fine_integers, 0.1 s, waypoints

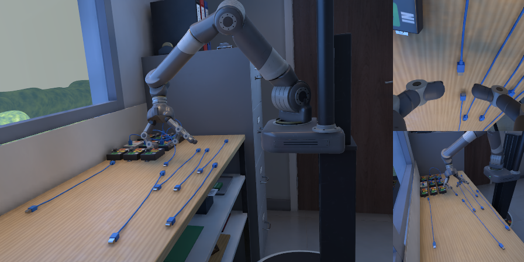R 552 171 74, -12 30 -95, -98 -18 6, 38, tips 0 -32 158, 30 125 157, 0 29 159, -30 124 158. Base. Camera -11 1330 378, 33 -92 -19, -94 -32 -9
55181,17120,7375,-22555,19018,4320,3805,0,-3198,15796,3034,12490,15685,0,2938,15948,-3034,12400,15769,0,0,0

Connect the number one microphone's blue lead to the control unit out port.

54225,18380,4375,-22542,18830,4496,3826,0,-3208,15742,3034,12487,15698,0,2967,15960,-3034,12429,15647,12,0,-2
